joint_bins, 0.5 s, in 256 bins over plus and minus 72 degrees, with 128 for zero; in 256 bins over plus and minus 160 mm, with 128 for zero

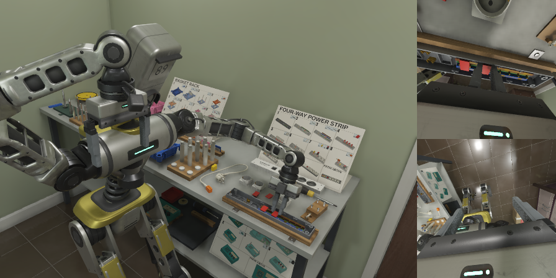R joints 164 40 -115 96 -33 111 -125, 282 -192 471, 0 0 -100, 0 -100 0, 110. L joints 34 69 -36 91 92 -85 104, 416 380 40, 1 -34 -94, 100 3 0, 19. Torso joints 377. Base. Camera 775 -522 793, -55 70 -45, 77 64 5

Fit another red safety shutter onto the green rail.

128 128 128 128 128 128 128 255 128 128 128 129 128 127 128 78 128 128 128 128
